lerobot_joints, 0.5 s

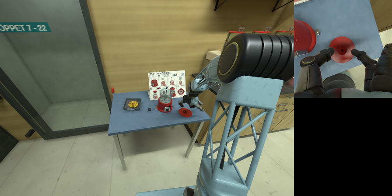R joints 24 21 6 112 -9 23 96, 721 -234 91, 39 -16 -91, -30 -95 4, 51, tips 0 -39 176, 30 122 159, 0 36 178, -30 125 157. Torso joints 313. Base. Head -6 35. Camera 28 195 701, 81 -8 -58, -10 -100 0
{"j1.pos": 23.6, "j2.pos": 20.8, "j3.pos": 5.7, "j4.pos": 112.1, "j5.pos": -9.4, "j6.pos": 22.6, "j7.pos": 96.2, "grip.pos": 34, "thumb_x.pos": 0.0, "thumb_y.pos": -38.6, "thumb_z.pos": 175.7, "index_x.pos": 30.3, "index_y.pos": 122.2, "index_z.pos": 159.3, "middle_x.pos": 0.0, "middle_y.pos": 36.1, "middle_z.pos": 178.1, "ring_x.pos": -30.3, "ring_y.pos": 124.5, "ring_z.pos": 156.8, "t1.pos": 312.7, "forward.pos": 0.0, "left.pos": 0.0, "turn_left.pos": 0.0, "pan.pos": -5.5, "tilt.pos": 35.5}

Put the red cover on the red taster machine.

{"j1.pos": 21.8, "j2.pos": 22.5, "j3.pos": 3.8, "j4.pos": 113.1, "j5.pos": -10.2, "j6.pos": 20.0, "j7.pos": 98.3, "grip.pos": 34, "thumb_x.pos": 0.0, "thumb_y.pos": -38.1, "thumb_z.pos": 175.5, "index_x.pos": 30.3, "index_y.pos": 125.5, "index_z.pos": 156.0, "middle_x.pos": 0.0, "middle_y.pos": 36.5, "middle_z.pos": 178.2, "ring_x.pos": -30.3, "ring_y.pos": 125.5, "ring_z.pos": 157.0, "t1.pos": 312.7, "forward.pos": -0.1, "left.pos": 0.0, "turn_left.pos": 0.0, "pan.pos": -5.5, "tilt.pos": 35.5}
